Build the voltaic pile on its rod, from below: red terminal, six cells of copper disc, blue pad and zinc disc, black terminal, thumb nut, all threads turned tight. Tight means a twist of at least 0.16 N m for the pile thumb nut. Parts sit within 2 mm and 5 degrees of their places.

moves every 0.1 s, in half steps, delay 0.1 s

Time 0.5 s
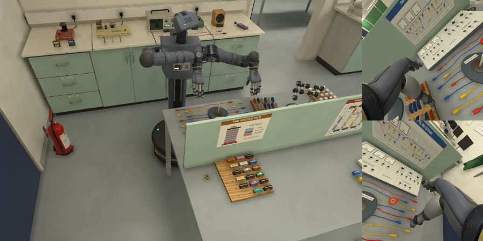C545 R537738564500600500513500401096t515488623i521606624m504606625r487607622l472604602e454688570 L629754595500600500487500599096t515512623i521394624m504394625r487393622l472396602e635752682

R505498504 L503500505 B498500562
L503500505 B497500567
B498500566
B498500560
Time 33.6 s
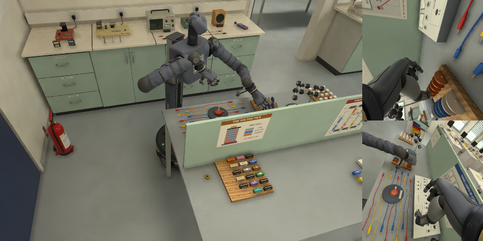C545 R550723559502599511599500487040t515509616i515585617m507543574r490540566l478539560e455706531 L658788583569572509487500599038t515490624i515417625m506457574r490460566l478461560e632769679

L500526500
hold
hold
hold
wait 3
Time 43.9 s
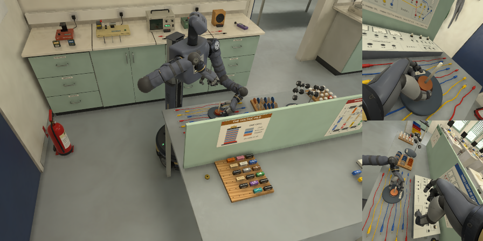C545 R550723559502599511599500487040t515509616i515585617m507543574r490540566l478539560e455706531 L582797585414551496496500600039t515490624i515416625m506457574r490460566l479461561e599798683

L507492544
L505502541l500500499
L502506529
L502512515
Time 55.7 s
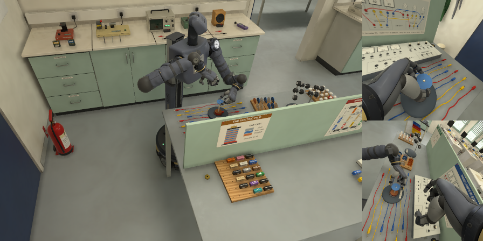C545 R550723559502599511599500487040t515509616i515585617m507543574r490540566l478539560e455706531 L579778585428570497496500600030t514484624i515424625m506456564r490458557l478459552e608791675

L498548501
L500564500
L501570502e473518525
L501568502t501493499
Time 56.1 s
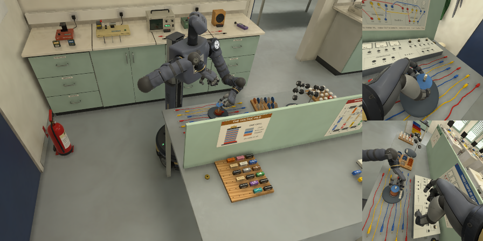C545 R550723559502599511599500487040t515509616i515585617m507543574r490540566l478539560e455706531 L579787585428570497496500600030t514484624i515424625m506456564r490458557l478459552e605794679

L500552500
L500536500t501495500i500506500
L500518500t500498500i500502500
L501508502t500501500i500499500
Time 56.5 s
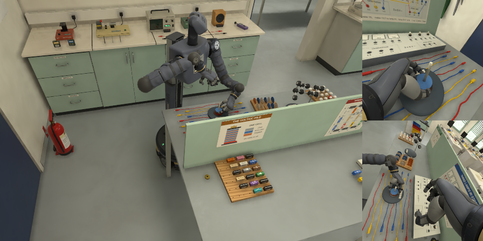C545 R550723559502599511599500487040t515509616i515585617m507543574r490540566l478539560e455706531 L579798585428569497496500600030t514484624i515424625m506456564r490458557l478459552e601796683

L500502500t499502500i500498500
Lt499503500i500497500
L500500500t500504500i500496500
Li500495500m500501504r500502503l500500502
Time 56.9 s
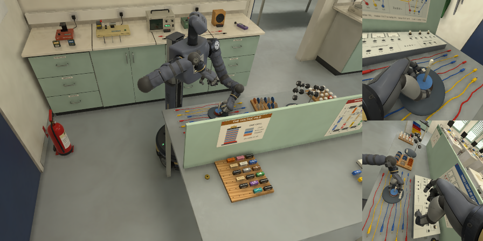C545 R550723559502599511599500487040t515509616i515585617m507543574r490540566l478539560e455706531 L579800585428570497496500600033t514487624i515422625m506456564r490458557l478459552e601797683

Lt501502500m500501507r500502504l500500503
L500496500m500501507r501503504l501502505
L500484500m500500506r500500505l500501503
L500466500r500500504
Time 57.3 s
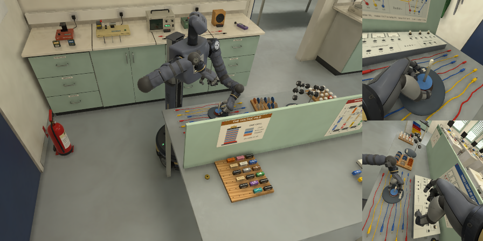C545 R550723559502599511599500487040t515509616i515585617m507543574r490540566l478539560e455706531 L579799585428570497496500600038t514489624i515417625m506457570r490460561l478459555e601797683

L500436500r500499503l500500502
L500410500r500500502
L502396499m500500501
L504396500501502497500l501500501
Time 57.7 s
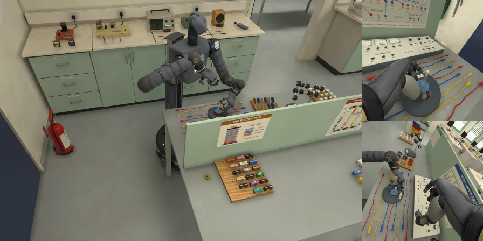C545 R550723559502599511599500487040t515509616i515585617m507543574r490540566l478539560e455706531 L579787585428570497495500600038t515490624i515417625m506457574r490460565l478460558e605794679

L513414502503506485500
L525438504503510473500
L539456508505508468500l500501501
L550468511503506464500e546452479
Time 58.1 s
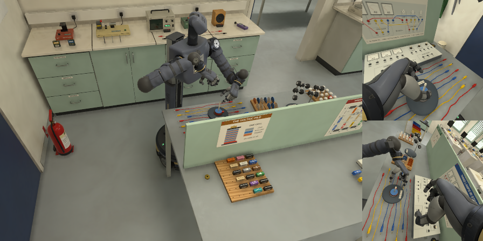C545 R550723559502599511599500487040t515509616i515585617m507543574r490540566l478539560e455706531 L582769585436577500499499600038t515490624i515417625m506457574r490460566l479460559e615785670

L556476514502502462500
L561482514502498462500
L563486515503496464500
L564490517503494464500
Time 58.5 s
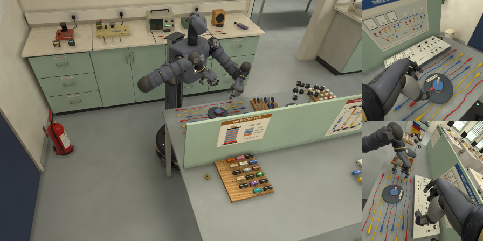C545 R550723559502599511599500487040t515509616i515585617m507543574r490540566l478539560e455706531 L595764588459591503500497600038t515490624i515417625m506457574r490460566l479461560e625775667

L566492516503494464500
L568496515502492462500
L568500515502492462500
L566504516503492464500
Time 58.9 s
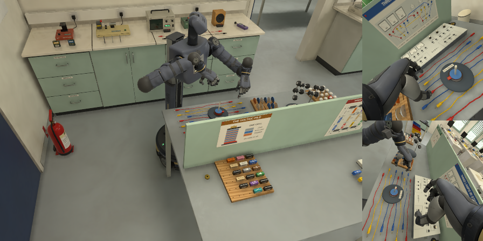C545 R550723559502599511599500487040t515509616i515585617m507543574r490540566l478539560e455706531 L610763591485599503494496600038t515490624i515417625m506457574r490460566l479461560e632768671

L566506516504492463500
L566510516504492463500
L565514514504492463500
L565518514504492463500
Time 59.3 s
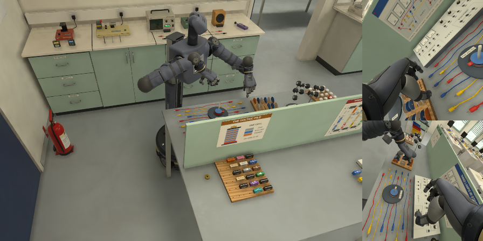C545 R550723559502599511599500487040t515509616i515585617m507543574r490540566l478539560e455706531 L625764594511599506487496599038t515490624i515417625m506457574r490460566l479461560e636763677

L562524513504494463500
L561528514504496463500
L558536513504498463500
L556542514504500463500
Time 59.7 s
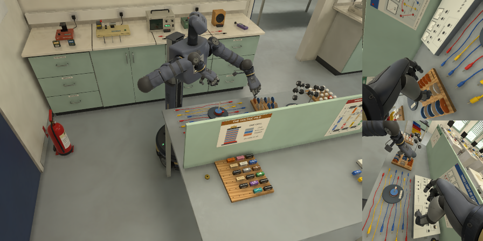C545 R550723559502599511599500487040t515509616i515585617m507543574r490540566l478539560e455706531 L640769597537592510481497598038t515490624i515417625m506457574r490460566l479461560e638761683

L551552513504504463500
L545562511503508464500
L533574509501510469500
L519576505501508477500
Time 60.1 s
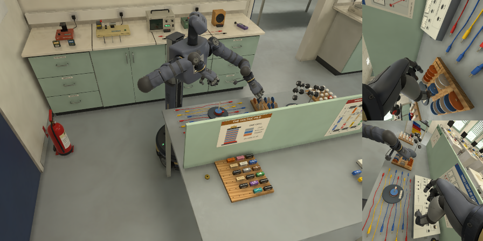C545 R550723559502599511599500487040t515509616i515585617m507543574r490540566l478539560e455706531 L652779600561579512483498599038t515490624i515417625m506457574r490460566l479461560e636764692

L508562502500506488500
L503542501
L500520500
hold
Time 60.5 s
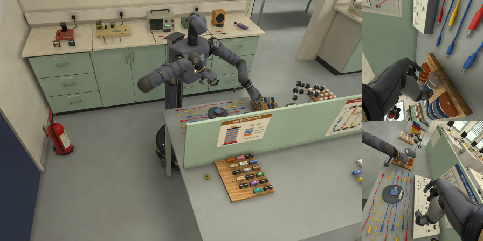C545 R550723559502599511599500487040t515509616i515585617m507543574r490540566l478539560e455706531 L655792601569572509487499599038t515490624i515417625m506457574r490460566l479461560e633768698

L500500500
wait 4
L500508500
L500518500
L500528500
